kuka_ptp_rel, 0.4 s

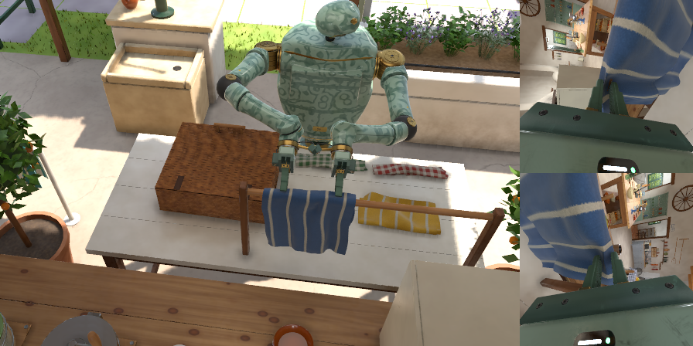R joints 107 23 -99 83 -163 70 152, 714 -104 348, 92 1 -40, 40 -2 92, 18. L joints 83 13 -63 80 41 -87 -7, 714 65 349, 92 0 -39, -39 -1 -92, 13. Torso joints 360. Base. Camera 1698 -39 1474, -68 -10 -73, -14 99 0

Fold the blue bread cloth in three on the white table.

R: PTP_REL {A1 -0.10, A2 -0.02, A3 0.04, A4 -0.09, A5 0.00, A6 -0.05, A7 0.00}
R: GRIP(9.1)
L: PTP_REL {A1 0.03, A2 -0.04, A3 0.02, A4 0.01, A5 0.09, A6 -0.10, A7 -0.07}
L: GRIP(6.0)
